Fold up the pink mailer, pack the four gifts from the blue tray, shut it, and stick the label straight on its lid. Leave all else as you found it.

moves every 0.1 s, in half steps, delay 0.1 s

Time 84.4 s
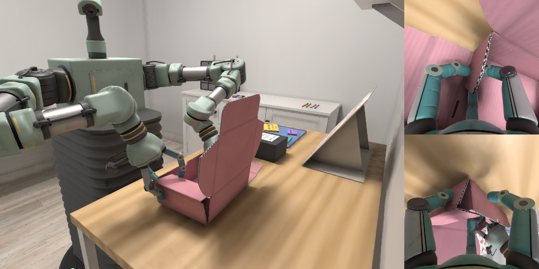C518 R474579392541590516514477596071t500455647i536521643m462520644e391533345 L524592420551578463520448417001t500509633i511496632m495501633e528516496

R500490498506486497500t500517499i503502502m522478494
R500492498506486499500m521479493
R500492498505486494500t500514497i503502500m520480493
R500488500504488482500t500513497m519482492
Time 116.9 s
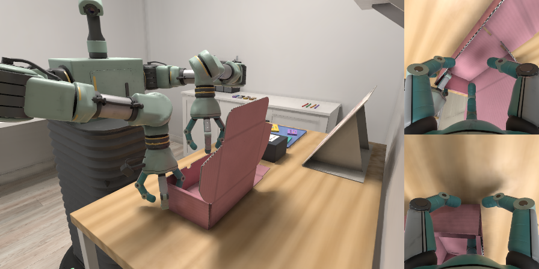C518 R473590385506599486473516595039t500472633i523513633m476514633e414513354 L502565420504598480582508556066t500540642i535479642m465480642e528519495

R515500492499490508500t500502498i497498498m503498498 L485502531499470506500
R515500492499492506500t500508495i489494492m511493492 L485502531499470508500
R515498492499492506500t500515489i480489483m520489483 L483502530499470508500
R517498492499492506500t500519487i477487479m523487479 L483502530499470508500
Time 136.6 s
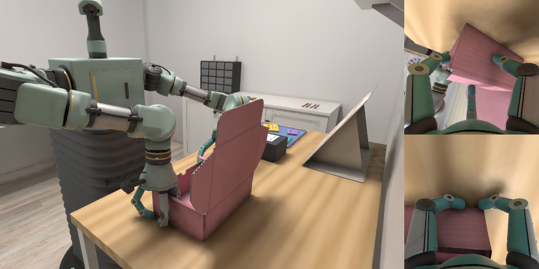C518 R472595375499599487462512592026t500478633i519511632m483510629e413515353 L508578417467562429577561518087t500552647i544475647m456475647e526556528

Rm475513513 L490498497519500492500
L490500497517498492500
L490500499515498492500i496502500
L492498501515496492500t500493500i493504500m508503500
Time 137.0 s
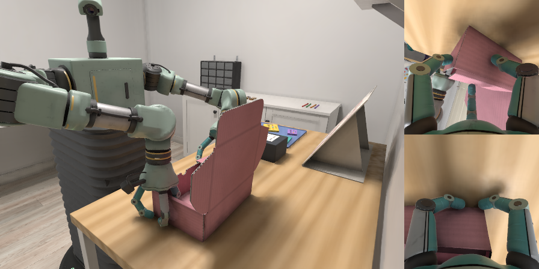C518 R472595375499599487462512592026t500478633i519511632m483510629e413515353 L507578417472572436580554525079t500548646i541477646m459477646e528550523

L492498501515496492500t500493500
L492498501513496489500t500493500i494504500m509504500
L492498501513496489500t500494500i494503499m507505499
L492498501515496488500t500493499i493504498m507505497
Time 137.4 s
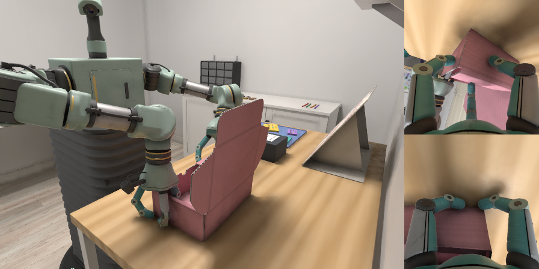C518 R472595375499599487462512592026t500478633i519511632m483510629e413515353 L506578418478578442582547532069t500544646i536480646m464479646e529546520

Rm475512513 L492498501516496486500
L492498501518496486500i496503499
L492498503518496484500t500495499m503502499
L492498503518496484500i498502499
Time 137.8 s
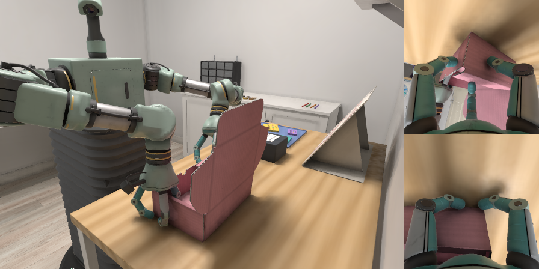C518 R472595375499599487462512592027t500478633i519511632m483510629e413515353 L505578418486585449585536538061t500540646i533482645m467482644e530541514

L494498503516496484500i498502499m503501499
L496500502511498489500i497500499
Lm505502498
Rm475512513 Lt500499499
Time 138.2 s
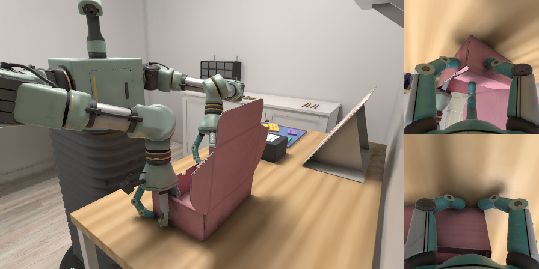C518 R472595375499599487462512592027t500478633i519511632m483510629e413515353 L504578419494589456587527542057t500538645i530483644m467482643e531537510

Li499500499
Lm503501499
hold
L500500498500500502500
Rm475511513 L502500496501502506500m501500500
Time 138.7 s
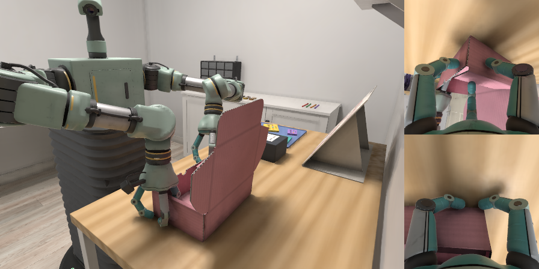C518 R472595375499599487462512592027t500478633i519511632m483510629e413515353 L504578419493589456587527542056t500537644i529483643m469482642e531537510

L505502494501506512500t500501501i501500501m499500501
L507502493502508516500t500502502i501499503m498499503
L507502491500508516500
L505502492501504512500
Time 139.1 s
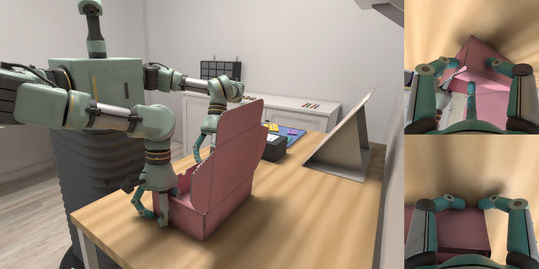C518 R472595375499599487462512592027t500478633i519511632m483510629e413515353 L505578418484589457586534539060t500540646i532482646m467481645e530538511

L503502494
Lt500499500m500501500
Lm500502500
hold
Rm476512513 Li497501499
hold
Lt500500499i501499500
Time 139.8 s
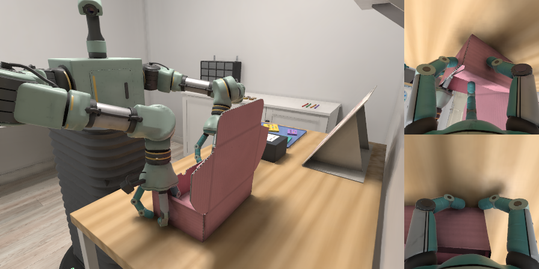C518 R472595375499599487462512592027t500478633i519511632m483510629e413515353 L505578418482588457585536538061t500540646i532482646m467480645e530539511

L498502498504500496500t500497499i498501499m504503499
L498502500507498493500
L498502500511498491500
L496502502511496489500m503502498
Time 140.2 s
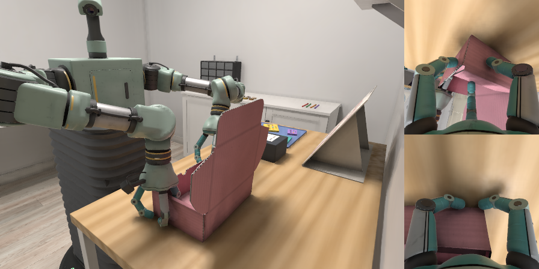C518 R472595375499599487462512592027t500478633i519511632m483510629e413515353 L505579418485590460586532540060t500539646i532481646m468481645e530537509

L496502502511496489500
L496502504511496489500
L496502504513496491500t500499499i499502499m503501499
L496502504513496491500i499501499m503502499
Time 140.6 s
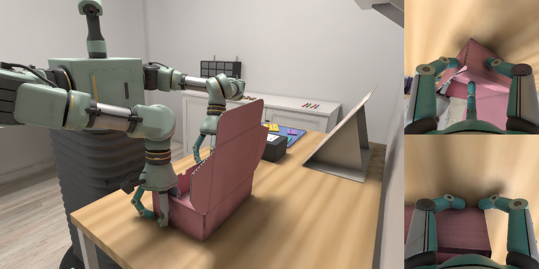C518 R472595375499599487462512592027t500478633i519511632m483510629e413515353 L505579419491593466587524544057t500537645i530482645m469482643e530533505

L496504502517494492500t500499499
L496508502519492492500
L496510502521488492500i500500499
L496512504523490492500
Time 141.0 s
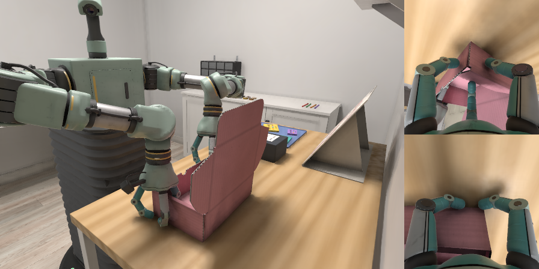C518 R472595375499599487462512592027t500478633i519511632m483510629e413515353 L504580419497597474586516549055t500537644i530483644m469483643e530530501

L491518505527498495500t500500499
L491522507526508499500m502501499
L491522509518510498500
L495518512506506497500t500499499i499500499
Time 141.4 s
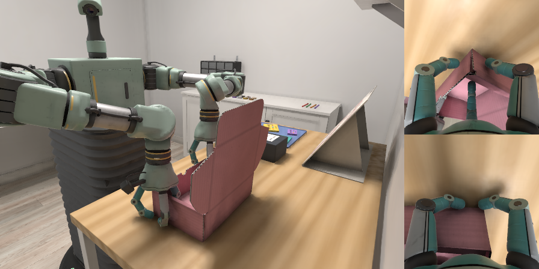C518 R472595375499599487462512592027t500478633i519511632m483510629e413515353 L503584421499599490586506550055t500537643i530483644m470483642e528527493

L495512514497504494500m502501499
Rm477511513 L497512514495502493500
L497508510i500500499
L500504504498500498500m503502498
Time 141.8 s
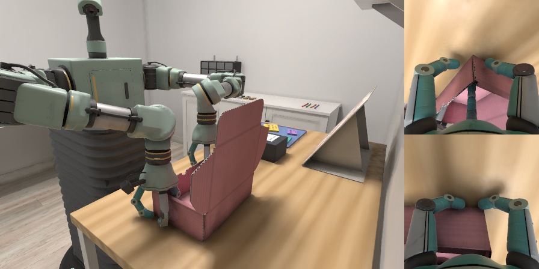C518 R472595375499599487462512592027t500478633i519511632m483510629e413515353 L502586423503599488587503549054t500535643i529483643m469482642e528528494

hold
Lt500500499
Lt500499498i499501499m503502498
Lm503502498
Li499501499m503502498
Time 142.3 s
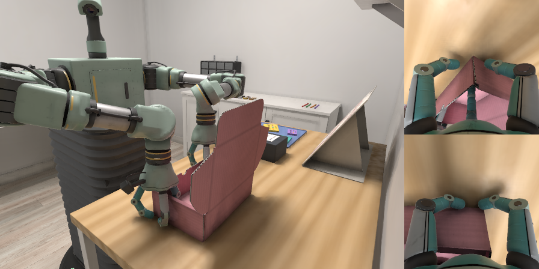C518 R472595375499599487462512592027t500478633i519511632m483510629e413515353 L502586423503599487587503548051t500534641i528484641m470482640e528528495

Li500500498
Lt500500499m503502498
Lt500499499i500500499
Lt500499499i499500499m503503498
Lt500499499m503503498
Lt500499499i499501499m503503498
Lt500499498i499501498m503503497
hold
Lm503503497
Lt500499499i499500499
Lt500499498i499500498m503503497
Rm477510513
Lt500499498i499501498m503503497
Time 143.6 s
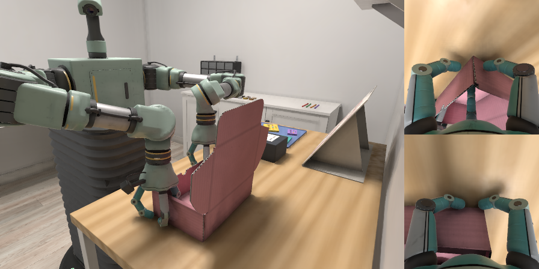C518 R472595375499599487462512592027t500478633i519511632m483510629e413515353 L502586423503599487587503548044t500531635i524486635m474484634e528528494

Li499501498m503503497
Lt500497496i498502495m505504496
Lt500495496i497502495m506504496
Rm478510513 Lt500496497i498501497
Lt500496499i497502499m506505498
hold
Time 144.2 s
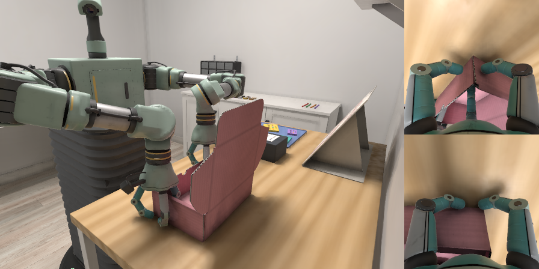C518 R472595375499599487462512592027t500478633i519511632m483510629e413515353 L502586423503599487587503548037t500526631i522488630m477485632e528528494

hold
Lt500498500
Li499500500m504503498
Lt500497499i498501500
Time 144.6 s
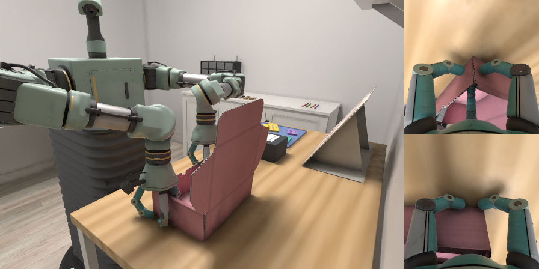C518 R472595375499599487462512592027t500478633i519511632m483510629e413515353 L502586423503599487587503548032t500525631i520489630m479487632e528528494

Lt500497499i497501500m505504498
Lt500496499i497502499m506504498
Lt500495499i496502499m506505498
Lt500494498i496502498m506505497
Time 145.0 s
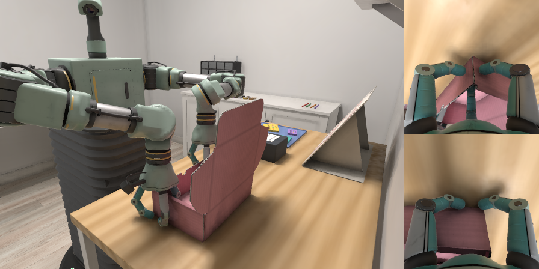C518 R472595375499599487462512592026t500478633i519511632m483510629e413515353 L502586423503599487587503549027t500523631i517490630m482488631e528528495

Lt500493497i496502498m507506496
L498502502500500498500i497502499
L500504502499500494500t500492497i496502499m509507495
L500504502499500492500t500491497i496502499m509508495
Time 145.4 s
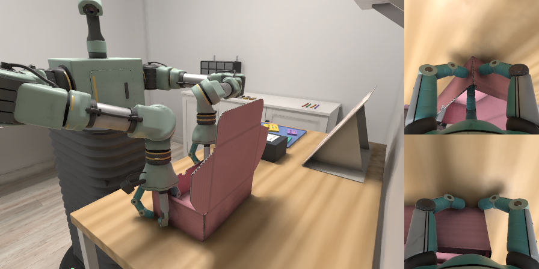C518 R472595376499599487462512592026t500478633i519511632m483510629e413515353 L502586423504599487587503549023t500522631i513493628m483488632e528528495

L500506502499500492500t500491496i496503498m510509494
Rm478511513 L500508502499500492500t500491496i495504498m511509493
L502508502499500492500t500490495i495504497m512510492
L502510502499500492500
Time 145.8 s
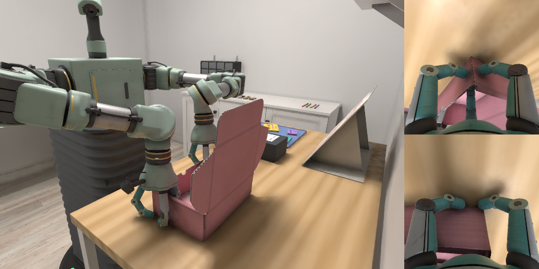C518 R472595376499599487462512592026t500478633i519511632m483510629e413515353 L503586423509599486587499549021t500521632i512493628m483488632e528527494

L502510502499498492500t500490494i494505496m513510491
L502512502499498492500
L504512504499498492500t500489493i493506496m514511489
L504512504499500492500
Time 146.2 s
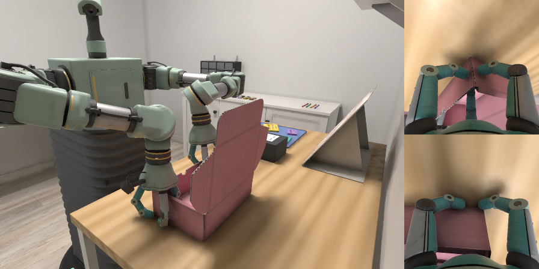C518 R472595376499599487462512592027t500478633i519511632m483510629e413515353 L503587423515598484587495549020t500520631i511492627m484489632e528527494

L506514505499500492500
L506514505501498492500t500488493i492507496m515512488
L506514505501498492500
L506512505501498494500
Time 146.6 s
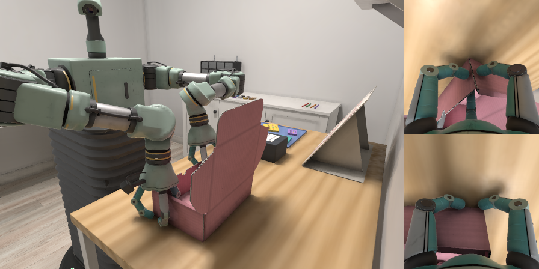C518 R472595376499599487462512592027t500478633i519511632m483510629e413515353 L503587424519597483587491549018t500519630i511492627m484489631e528526493

hold
hold
R496520500t500497500i503501501m476513513
R496512500t500493500i506503500m471516511
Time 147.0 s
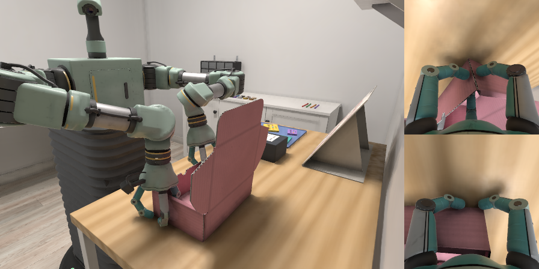C518 R472595375499599487462512592027t500478633i519511632m483510629e413515353 L503587424522596483587489549017t500518630i510493626m485490631e528526493

R496506500m469517511 Li494507498
R498500502m469517510
R501494506i502501500m471516509
R501486506m474515507
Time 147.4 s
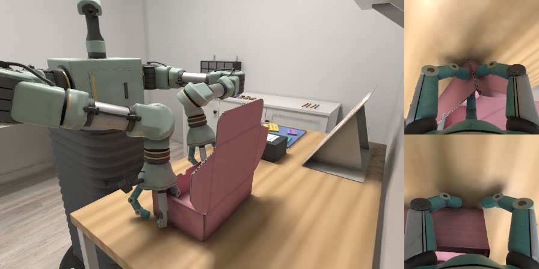C518 R471594375498599486462512592043t500471633i524514632m473515633e413514353 L503587424522596483587489549017t500518630i510493627m485490631e528526493

R501454506m479512506
R502416502m485509504
R508384499m501500500
R516378498498500500500t500505500i497498500m514493497
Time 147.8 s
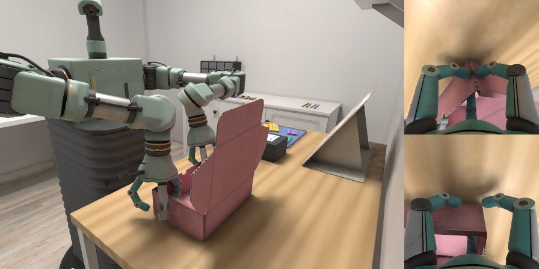C518 R471587375497599486462512592059t500471633i525514632m452526640e413509353 L504588424522596483586489549016t500518630i511494628m486490631e528526493

R541410512503500490500t500501500i496498500m517491495
R567446531506498481500t500499499i496498500m515492494 L502508502
R584472545509496473500t500496500i496498500m510495496
R589480552509496471500i496498500m507496498 Li493506496m513509490
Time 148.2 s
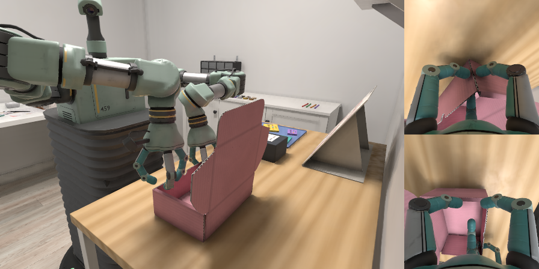C518 R480570378504599488462513592043t500472632i521512632m470517634e415501357 L504588424522596483586489549015t500518630i511494627m486490631e528526493

R591480552509496469500t500499500i496498500m505497499
R591482554509496469500t500502500i496498500
R592492562508498479500i496497500m505497500
R595506574509498491500t500506500i496497500
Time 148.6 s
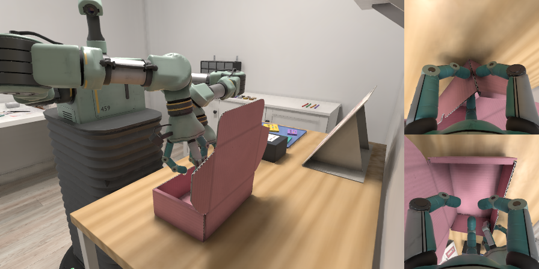C518 R494567386520598493462514591037t500471633i517510632m475514633e420503359 L504588424522596483586489549015t500517630i511494627m486490631e528526493

R598516585510498501500i496497500m504498500
R598518587510498503500t500505500i496498500m505497500
R598516585510500503500t500504500i496498500m505497500
R590516580510500503500t500504500i496498500m505497500
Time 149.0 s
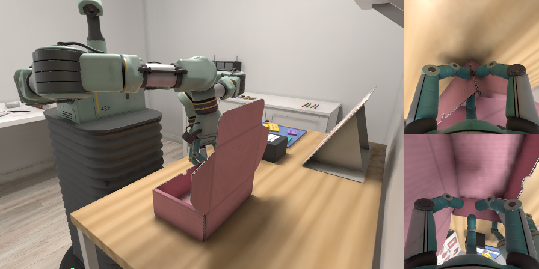C518 R512569400523597499461510592025t500476633i513507633m480512633e435507369 L504588424522596483586489549015t500517630i511494627m487490630e528526493

R562510557t500504500i496498500m505497500
Rt500505500i496498500m505497500
Rt500505500i496497500m505497500
Rt500505500i496497500m505497500
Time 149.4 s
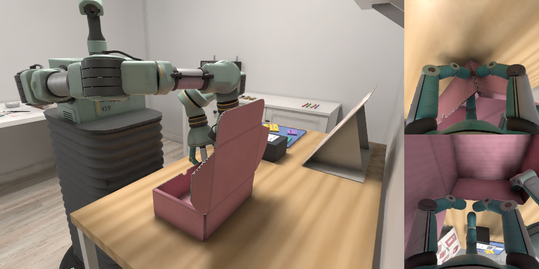C518 R524572411520598503461505592014t500481633i508505633m486508633e447511382 L504588424522596483587489549015t500517630i510494627m487490630e528526493

Rt500505500i496498500m505497500
Rt500505500m505497500
Rt500505500m505497500
Rt500505500m505497499
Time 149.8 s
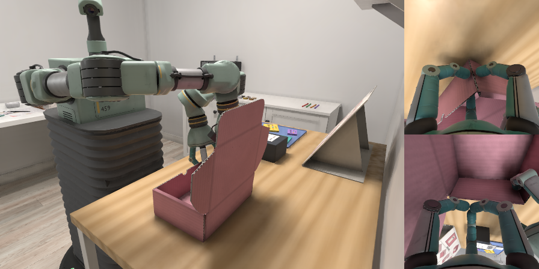C518 R524571411521598503461505592002t500488633i505502633m491505634e447511382 L504588424522596483586489549015t500517630i510494627m487490630e528526493

R496498500t500505500m505497499
Rt500506499
Rt500503498i496498497m505497496 Li493506495m511510491
Rt500503497i495497496m506497495
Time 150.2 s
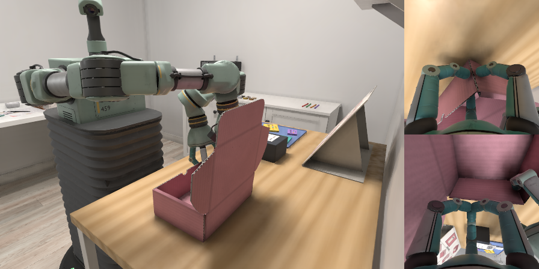C518 R524571411521598503461505592000t500492634i506503634m493504635e446511381 L504588424522596483586489549015t500517630i510494627m487490630e528526493

Rt500503497
Rm506497496
R500506500m505497496
R502520502i496497497
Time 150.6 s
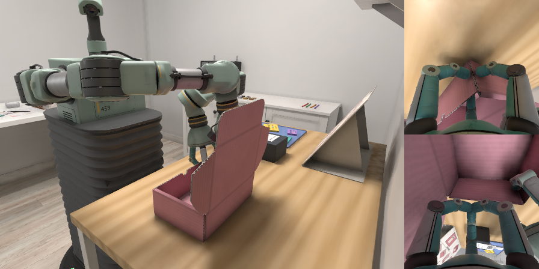C518 R523571411521598503461505592000t500492633i505503634m493503634e446511381 L504588424522596483586489549015t500517630i510494627m487490630e528526493

R502530502
R500526502
R498520502
R498520500t500503498i497497498m504497497
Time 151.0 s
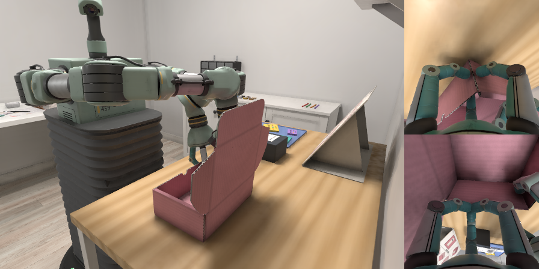C518 R524575411521598503461506592000t500492633i505503632m493503634e447513381 L504588424522596483586489549014t500517630i510494627m487491630e528526493

R498524500
R498530500t500507495i491494493m511495492
R498532500t500512492i485491488m517492486 Lm509508492
Rt500514490i483490485m519490483
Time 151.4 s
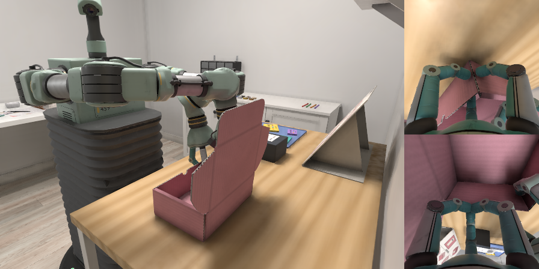C518 R524576411522597503461506592000t500492631i505503631m493501632e447514381 L504588424522596484586489549011t500517630i509495626m489494629e528526493

Rm519491484 Li495506497m507505494
Lm506503496
Ri483490486m520491485
hold
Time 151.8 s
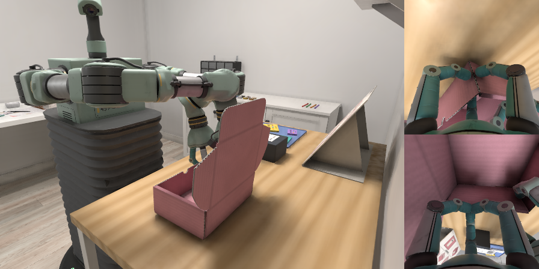C518 R524577411522598503461506592000t500493631i504503631m493501632e447514381 L504589425522596484586489549010t500516629i508495626m490495629e528526493

hold
L500500500t501491494i496507497m506503496
R500524502
Rm519492485
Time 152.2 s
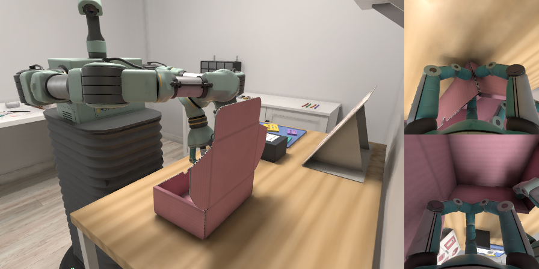C518 R524577411522598503461505592000t500493631i504503631m493501632e447514381 L504588425522596484586489549009t500516630i509496626m490495629e528526493

Rt500512492
Ri483491486 L500498500
Rt500512491m518493485 Lt501491493m506502496
Rt500511491i484491486 Li495506495
hold
R498522500t500509493i487492489m515495488 Lt500493496i496504497m504501498
R498514500t500505496i492495494m511498493 L500502496t500498499i499501499m501501499
